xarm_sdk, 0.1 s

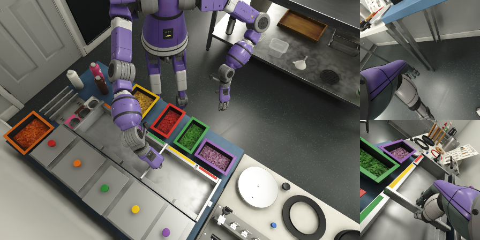R 641 -168 936, -8 -10 -99, 71 69 -13, 2, tips 15 37 125, 24 54 125, 6 55 125, -10 44 55. L 273 279 750, -25 0 -97, -97 1 25, 96, tips 15 12 123, 21 -106 124, 4 -106 125, -13 -107 122. Base. Camera 921 -135 1894, -43 11 -89, 19 98 3
right.set_servo_cartesian([640.9, -167.6, 936.1, -172.6, 0.7, 134.4])
right.set_gripper_position(21)
right.move_thumb(15.2, 37.0, 124.8)
right.move_index(24.4, 54.2, 124.9)
right.move_middle(6.0, 54.6, 125.1)
right.move_ring(-10.1, 43.5, 55.4)
left.set_servo_cartesian([272.9, 279.0, 750.4, 165.8, -0.1, -90.3])
left.set_gripper_position(850)
left.move_thumb(15.1, 12.0, 123.1)
left.move_index(21.1, -105.7, 124.2)
left.move_middle(4.0, -106.2, 125.3)
left.move_ring(-12.5, -106.9, 121.5)
base.move(0.0, 0.0, 0.0)

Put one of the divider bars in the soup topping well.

right.set_servo_cartesian([640.0, -170.0, 928.5, -178.6, 0.6, 134.3])
right.set_gripper_position(0)
right.move_thumb(18.2, 58.8, 116.3)
right.move_index(21.4, 44.1, 121.0)
right.move_middle(5.6, 45.9, 120.9)
right.move_ring(-10.1, 43.1, 55.8)
left.set_servo_cartesian([273.2, 278.9, 750.3, 165.7, -0.1, -90.3])
base.move(0.1, 0.2, 0.0)
